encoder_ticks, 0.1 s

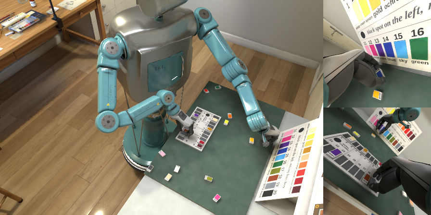R joints 57 32 -88 127 16 -80 68, 373 -37 45, 0 0 -100, 89 45 0, 21, tips 15 29 124, 21 65 126, 4 65 126. L joints 71 6 -57 38 16 -95 106, 638 252 53, 0 0 -100, -17 -99 0, 29, tips 15 -25 124, 21 -68 125, 4 -69 125. Torso joints 294. Base. Camera 964 -546 1102, -56 35 -75, 53 85 1
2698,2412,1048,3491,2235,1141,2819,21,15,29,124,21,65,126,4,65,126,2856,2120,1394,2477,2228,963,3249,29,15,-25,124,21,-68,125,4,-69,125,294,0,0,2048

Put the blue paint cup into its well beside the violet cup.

2717,2411,1070,3518,2268,1110,2813,27,16,27,125,21,67,126,4,68,126,2859,2119,1395,2476,2228,962,3247,12,16,-42,120,20,-58,123,4,-63,123,294,0,0,2048
